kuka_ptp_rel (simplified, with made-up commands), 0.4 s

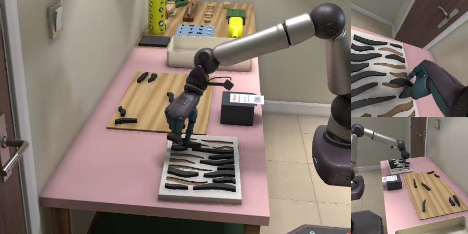R joints -41 29 -35 88 56 51 -74, 565 230 70, 0 -1 -100, 55 83 0, 7, tips 16 30 124, 16 61 126, 7 45 63, -10 42 56, -22 42 51. Torso joints 467. Base. Camera 428 1575 774, 11 -90 -42, -99 -13 2

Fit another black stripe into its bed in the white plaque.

PTP_REL {A1 -3.67, A2 5.63, A3 3.91, A4 -8.24, A5 -0.07, A6 3.59, A7 -1.50}
GRIP(0.0)
